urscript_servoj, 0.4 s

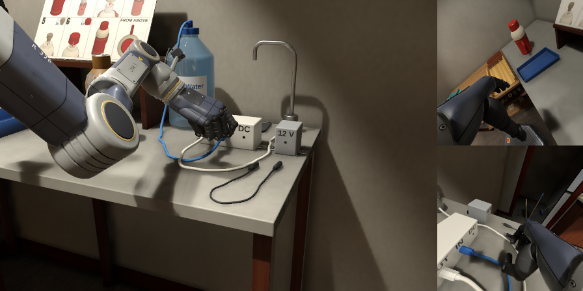R joints 49 43 -52 70 -15 -95 114, 528 -518 62, 31 -24 -92, -39 -91 10, 11, tips 17 28 106, 17 66 108, 6 43 74, -10 40 66, -22 40 59. L joints -73 95 69 55 -118 -104 78, 481 -64 313, 2 -3 -100, -35 -93 3, 96, tips 15 12 123, 21 -106 124, 4 -106 125, -13 -107 122, -28 -104 102. Torso joints 601. Camera -266 -561 331, 94 5 -34, 5 -100 0
servoj([0.8488, 0.7587, -0.9074, 1.2250, -0.2594, -1.6599, 1.9833]) # right
rq_move(225) # right
set_thumb([0.017, 0.028, 0.106]) # right
set_index([0.017, 0.066, 0.108]) # right
set_middle([0.006, 0.043, 0.074]) # right
set_ring([-0.010, 0.040, 0.066]) # right
set_little([-0.022, 0.040, 0.059]) # right
servoj([-1.2796, 1.6526, 1.2004, 0.9586, -2.0602, -1.8129, 1.3578]) # left
rq_move(0) # left
set_thumb([0.015, 0.012, 0.123]) # left
set_index([0.021, -0.106, 0.124]) # left
set_middle([0.004, -0.106, 0.125]) # left
set_ring([-0.013, -0.107, 0.122]) # left
set_little([-0.028, -0.104, 0.102]) # left
set_torso([0.601])

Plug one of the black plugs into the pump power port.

servoj([1.1165, 0.6469, -0.9175, 1.4015, -0.2274, -1.6452, 1.8310]) # right
rq_move(224) # right
set_little([-0.021, 0.040, 0.059]) # right
servoj([-1.2777, 1.6532, 1.2006, 0.9578, -2.0600, -1.8124, 1.3570]) # left
